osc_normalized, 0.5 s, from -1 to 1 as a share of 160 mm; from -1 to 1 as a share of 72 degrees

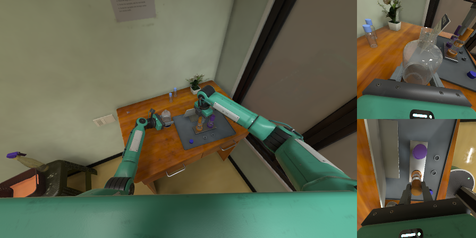R 637 -153 122, -1 -1 -100, -85 -53 1, 27. L 700 52 48, 49 -79 -36, -85 -53 0, 59. Base. Head -1 52. Camera 131 -2 776, 62 -1 -79, -2 -100 0

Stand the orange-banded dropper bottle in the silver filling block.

[-0.002, 0.002, -0.045, 0.000, 0.000, 0.000, 0.63, 0.000, 0.000, 0.000, 0.000, 0.000, 0.000, 0.03, 0.000, 0.000, 0.000, 0.000, 0.000]
